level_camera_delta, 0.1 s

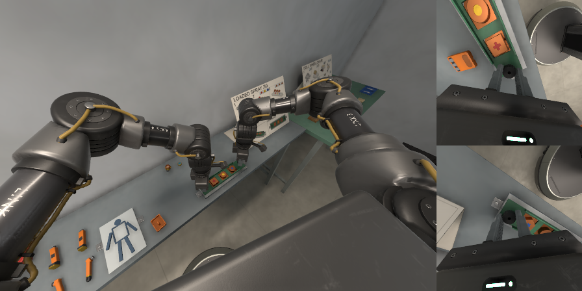R 109 592 429, 0 100 0, -13 0 -99, 27. L -61 591 296, 0 100 0, 0 0 -100, 27. Base. Camera 634, 0 74 67, 100 0 0

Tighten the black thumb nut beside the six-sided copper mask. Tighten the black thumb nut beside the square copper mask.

R500501500500557500491 L500501500500557500490
